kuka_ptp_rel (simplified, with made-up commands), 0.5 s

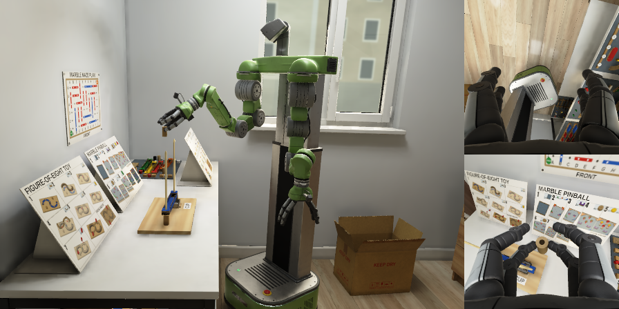R joints -19 -24 86 72 7 -101 143, 605 -126 1129, 81 -16 -57, -20 -98 0, 36, tips 18 -26 146, 18 26 147, -18 17 149, -18 -16 149. L joints 50 -22 18 115 121 146 -133, 246 398 789, 0 0 -100, 91 -41 0, 126, tips 18 74 147, 18 -74 147, -18 -74 147, -18 74 147. Torso joints 701. Base. Camera 1231 1304 1350, -56 -80 -22, -82 57 4

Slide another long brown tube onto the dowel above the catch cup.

R: PTP_REL {A1 -7.49, A2 3.36, A3 -2.76, A4 1.61, A5 -0.93, A6 -4.05, A7 2.98}
R: GRIP(36.5)
L: PTP_REL {A1 -0.04, A2 -0.50, A3 0.98, A4 -0.51, A5 0.04, A6 -0.07, A7 0.09}
